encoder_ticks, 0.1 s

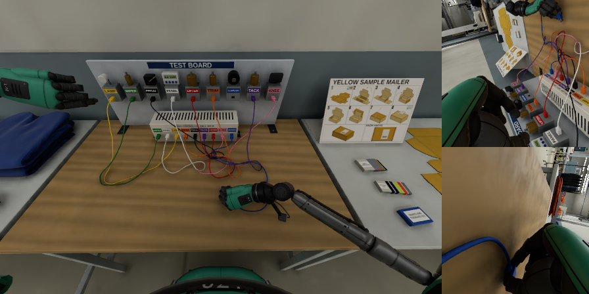R joints 15 42 -47 108 81 -38 -123, 393 -19 13, 67 42 -61, -57 82 -7, 2, tips 15 34 124, 16 60 125, 6 44 71, -10 40 63, -21 39 57. L joints 42 94 -36 99 151 -58 -144, 491 358 349, 83 -27 -49, 34 94 6, 12, tips 16 -28 124, 15 -65 126, 6 -43 74, -10 -40 66, -21 -39 59. Torso joints 310. Base. Head 0 43. Camera 109 0 566, 69 0 -73, 0 -100 0
2215,2531,1517,3276,2969,1614,647,2,15,34,124,16,60,125,6,44,71,-10,40,63,-21,39,57,2528,3121,1640,3178,3771,1385,414,12,16,-28,124,15,-65,126,6,-43,74,-10,-40,66,-21,-39,59,310,0,0,2048,2048,2538

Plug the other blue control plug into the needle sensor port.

2216,2541,1521,3295,2963,1610,667,0,17,48,119,19,44,119,6,44,68,-10,40,61,-20,40,55,2528,3122,1640,3178,3771,1386,414,12,16,-27,124,16,-65,126,6,-43,74,-10,-41,66,-22,-39,60,310,0,0,2048,2048,2538
